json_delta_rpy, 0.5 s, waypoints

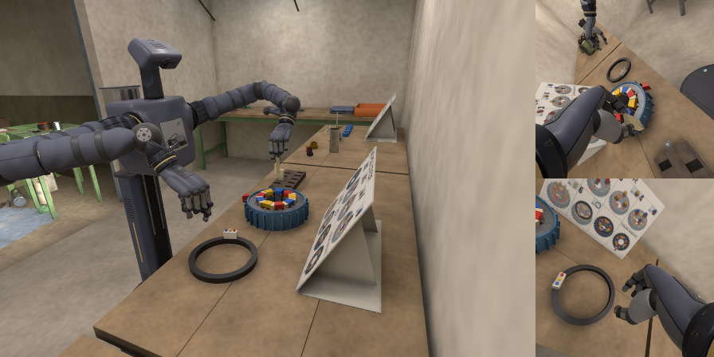R 450 -350 167, 0 0 -100, 100 0 0, 18, tips 15 23 124, 15 70 126, 7 44 74, -10 41 66, -21 39 59. L 488 127 178, -1 -3 -100, 9 99 -3, 10, tips 15 -30 124, 15 -64 125, 7 -45 63, -10 -42 56, -22 -42 51. Base. Camera 861 -870 505, -36 86 -36, 93 37 -4

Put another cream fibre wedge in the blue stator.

{"right": {"position": {"x": 0.3, "y": -0.3, "z": 0.3}, "rotation": {"roll": 0.4, "pitch": 0.0, "yaw": -0.3}, "grip": 0.20, "thumb": {"thumb_x": 0.1, "thumb_y": 0.7, "thumb_z": 0.0}, "index": {"index_x": 0.1, "index_y": -0.8, "index_z": -0.1}, "middle": {"middle_x": -0.1, "middle_y": 0.2, "middle_z": 0.1}, "ring": {"ring_x": -0.1, "ring_y": -0.1, "ring_z": -1.8}, "little": {"little_x": -0.4, "little_y": 0.0, "little_z": -0.6}}, "left": {"position": {"x": 14.2, "y": -75.3, "z": -15.7}, "rotation": {"roll": -0.4, "pitch": -0.2, "yaw": 32.2}, "grip": 0.00, "thumb": {"thumb_x": 0.7, "thumb_y": -14.5, "thumb_z": -4.3}, "index": {"index_x": 1.9, "index_y": 13.0, "index_z": -4.0}, "middle": {"middle_x": 0.0, "middle_y": 0.0, "middle_z": -0.1}, "ring": {"ring_x": 0.7, "ring_y": 0.5, "ring_z": 0.5}, "little": {"little_x": 0.4, "little_y": -0.1, "little_z": 0.1}}, "base": {"forward": -0.2, "left": 0.0, "turn_left": 0.0}}
